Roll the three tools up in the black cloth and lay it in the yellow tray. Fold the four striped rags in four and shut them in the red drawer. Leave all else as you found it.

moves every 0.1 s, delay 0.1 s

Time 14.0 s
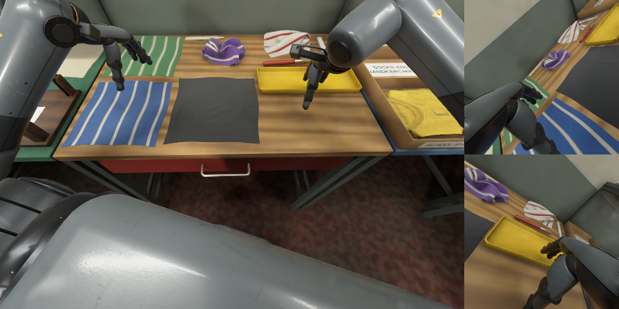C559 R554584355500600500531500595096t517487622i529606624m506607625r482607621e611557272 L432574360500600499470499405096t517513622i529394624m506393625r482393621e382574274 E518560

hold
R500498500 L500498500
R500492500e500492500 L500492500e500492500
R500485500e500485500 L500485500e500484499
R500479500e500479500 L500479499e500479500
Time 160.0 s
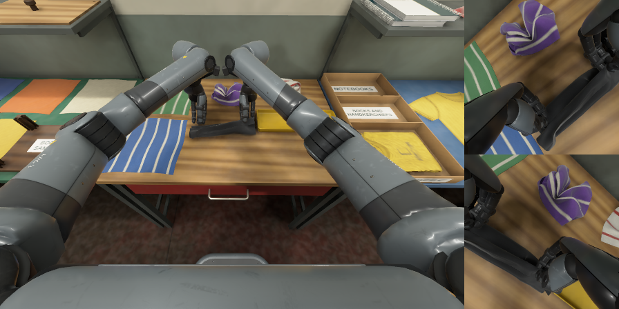C554 R512618376500572431500569572000t518545620i524557624m506556623r487554621e553572311 L469618376500572430500430428000t517457623i524446625m506449625r487448621e428568311 E500555

Lt500498499
L500498500i500504499
L500495499502500500500
L501491498504500500500
L501487496507500500500
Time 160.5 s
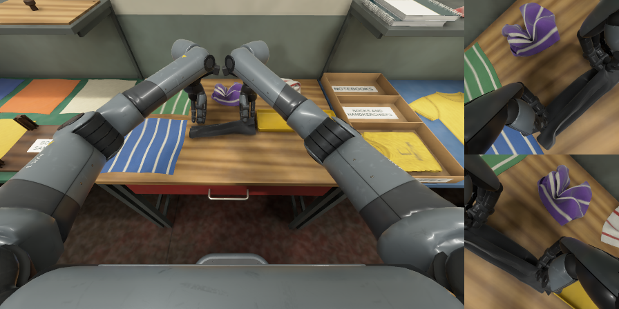C554 R512618376499572431500569572000t518545620i524557624m506556623r487554621e553572311 L469617376500573432500432427000t516457623i524447625m506449625r487448621e427568311 E500555

L501486494510500500500
L502491491512500500500i500503499
L503495487512500500500t500498499
L503497483512500499500
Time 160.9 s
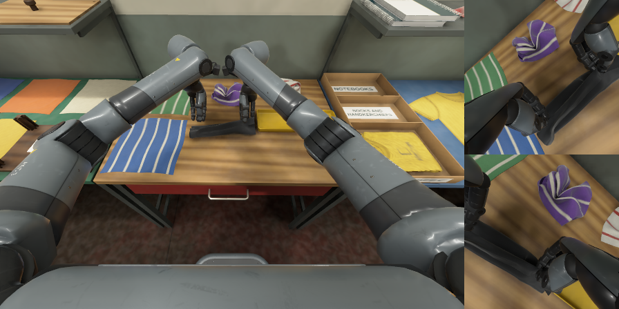C554 R512618376500572431500569572000t518545620i524557624m506556623r487554621e553572311 L470613373499583445500445417000t516457623i524447625m506449625r487448621e418570307 E500555

L503498480512500499500
L503499478512499500500
L504499478512499500500
L504501479512500500500t500498500
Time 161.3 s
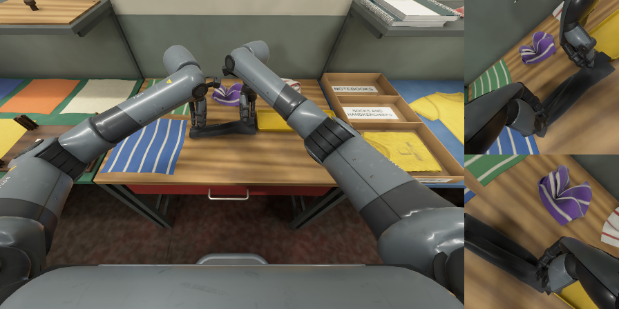C554 R512618376500572431500569572000t518545620i524557624m506556623r487554621e553572311 L471612365500592462500462408000t516457622i524447625m506449624r487448621e408575300 E500555

L505504481512500500500
L505508482512500500500
L504512484511500500500t500499499
L503514489509500500500
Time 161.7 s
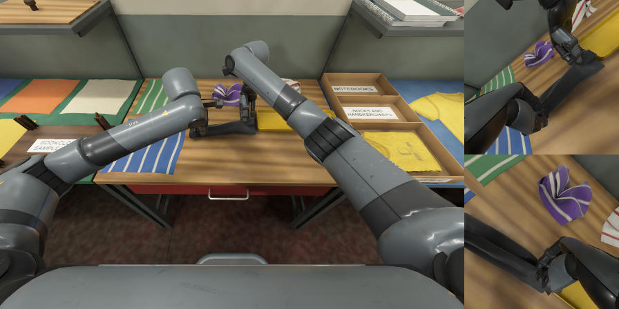C554 R512618377499572431500569572000t518545620i524557624m506556623r487554621e553572311 L474615356500598482500482402000t516457623i524447625m506449624r487448621e399580290 E500555

L502514495507501500500e494504491
L502512502504501500500i500502499
L501508507502500500500i500502499
L500504509
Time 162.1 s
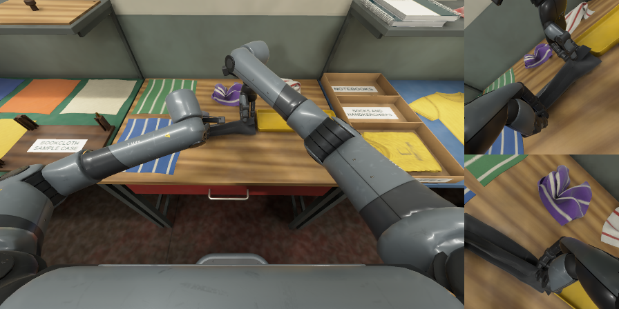C554 R512618377500572431500569572000t518545620i524557624m506556623r487554621e553572311 L474620356500599489500489401000t516458622i524447625m506449624r487448621e398581288 E500555

L500501509
L500500509t501494498i500505498m500503499r500504500
L500500509t502486495i499509496m500505498
L500500508t502482493i499512495m500506497
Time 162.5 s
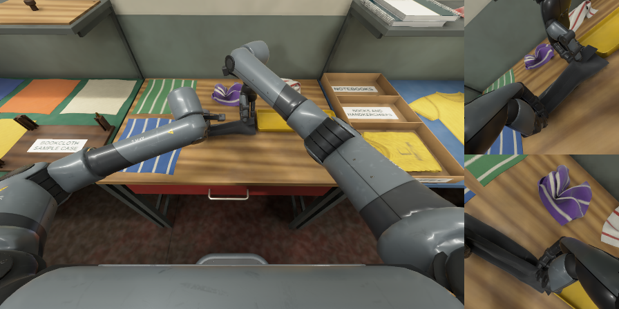C554 R512618376500572431500569572000t518545620i524557624m506556623r487554621e553572311 L474621361500599489500489401000t516456622i524447625m506450624r487451621e400581290 E500555

L500500507
L500499505501500500500
L500499504
Lt503484494i499513495
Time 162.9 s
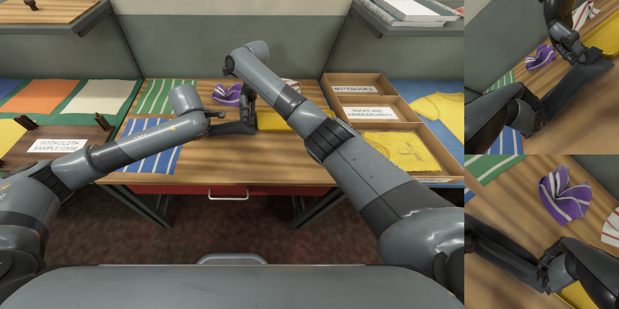C554 R512618376500572431500569572000t518545620i524557624m506556623r487554621e553572311 L474621363500599490500490401000t516455622i524447625m506450624r487452621e401581290 E500555

hold
hold
hold
hold
Lt503484493
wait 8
L500500501
L500500503
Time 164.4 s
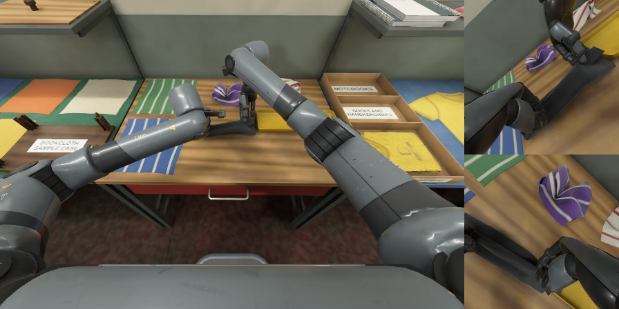C554 R512618376500572431500569572000t518545620i524557624m506556623r487554621e553572311 L474621364500599490500490401000t516455622i524447625m506449625r487452621e401581290 E500555

L501501505
L501501506
L500501507
L499500508
